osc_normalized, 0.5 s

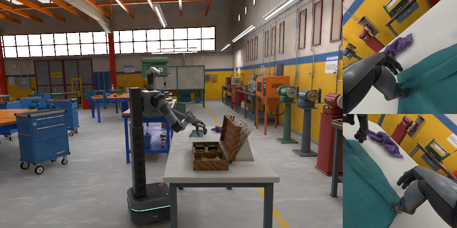R 547 -81 826, 14 0 -99, 99 -7 14, 50, tips 16 14 123, 27 80 125, 6 80 125, -13 40 67. L 628 132 826, 13 -3 -99, -95 28 -14, 51, tips 17 -13 123, 27 -80 125, 6 -80 125, -13 -40 67. Base. Camera -480 -2454 1429, 28 95 -15, 96 -29 -3

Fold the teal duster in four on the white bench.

[0.130, 0.000, 0.005, 0.000, 0.000, 0.000, -0.04, 0.000, 0.000, 0.000, 0.000, 0.000, 0.000, 0.000, 0.000, 0.000, 0.000, 0.000, 0.000, 0.125, -0.109, 0.011, 0.000, 0.000, 0.000, -0.06, 0.000, 0.000, 0.000, 0.000, 0.000, 0.000, 0.000, 0.000, 0.000, 0.000, 0.000, 0.000, 0.000, 0.000, 0.000]
